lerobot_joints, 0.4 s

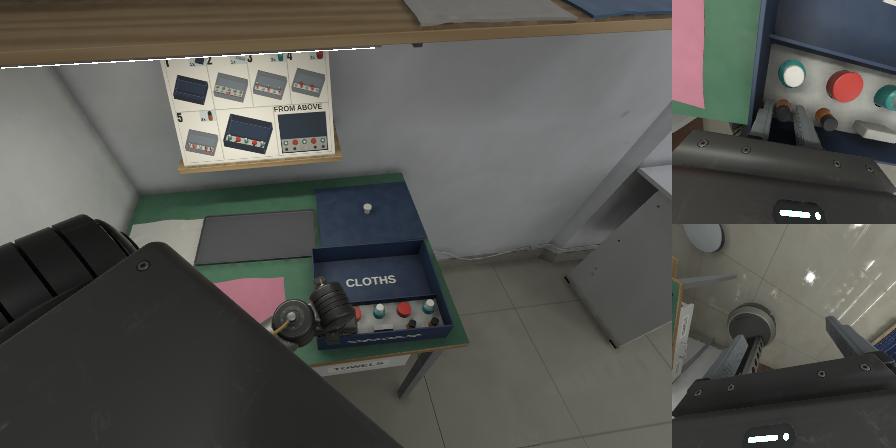R joints -35 127 17 112 -57 19 135, 437 -486 409, 0 0 -100, 0 -100 0, 110. L joints -12 8 -11 109 -13 -93 69, 339 241 45, 8 9 -99, 69 -73 -1, 29. Torso joints 938. Base. Head 38 50. Camera 111 47 830, 51 39 -77, 61 -79 0
{"right_j1.pos": -35.3, "right_j2.pos": 127.4, "right_j3.pos": 17.4, "right_j4.pos": 111.8, "right_j5.pos": -56.9, "right_j6.pos": 19.1, "right_j7.pos": 134.8, "right_grip.pos": 100, "left_j1.pos": -11.5, "left_j2.pos": 8.3, "left_j3.pos": -11.5, "left_j4.pos": 109.4, "left_j5.pos": -13.1, "left_j6.pos": -93.1, "left_j7.pos": 69.5, "left_grip.pos": 26, "t1.pos": 938.4, "forward.pos": 0.0, "left.pos": 0.0, "turn_left.pos": 0.0, "pan.pos": 37.9, "tilt.pos": 50.0}

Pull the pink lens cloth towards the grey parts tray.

{"right_j1.pos": -35.3, "right_j2.pos": 127.4, "right_j3.pos": 17.4, "right_j4.pos": 111.8, "right_j5.pos": -56.9, "right_j6.pos": 19.1, "right_j7.pos": 134.8, "right_grip.pos": 100, "left_j1.pos": -11.6, "left_j2.pos": 8.0, "left_j3.pos": -11.1, "left_j4.pos": 110.5, "left_j5.pos": -13.1, "left_j6.pos": -94.2, "left_j7.pos": 69.1, "left_grip.pos": 23, "t1.pos": 938.5, "forward.pos": 0.1, "left.pos": 0.0, "turn_left.pos": 0.0, "pan.pos": 37.9, "tilt.pos": 50.0}
